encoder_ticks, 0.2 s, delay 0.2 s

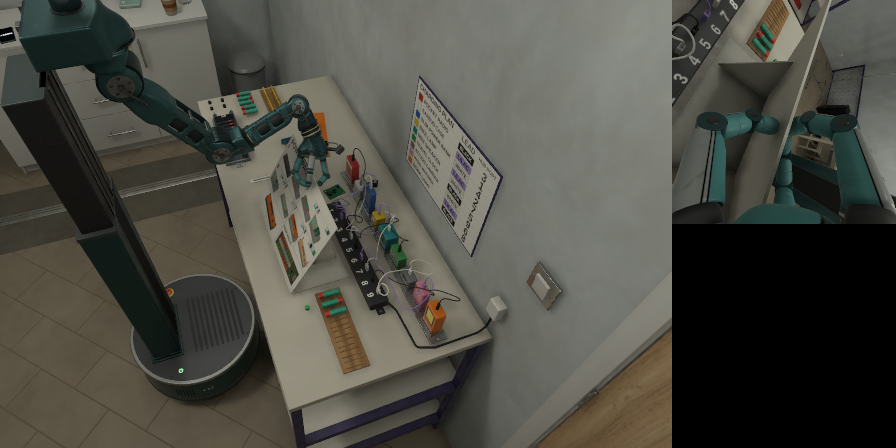R joints -1 28 87 -34 -96 147, 498 -156 239, -39 -69 -61, -86 4 50, 5, tips 0 -15 135, 8 4 138, -8 5 137. Torso joints 825. Base. Camera 221 -1145 1298, 22 60 -77, 94 -34 1
2038,2372,3033,1658,955,3720,5,0,-15,135,8,4,138,-8,5,137,825,0,0,2048

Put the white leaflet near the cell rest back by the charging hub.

2038,2372,3033,1658,954,3720,30,0,-24,136,20,11,137,-20,12,136,825,0,0,2048
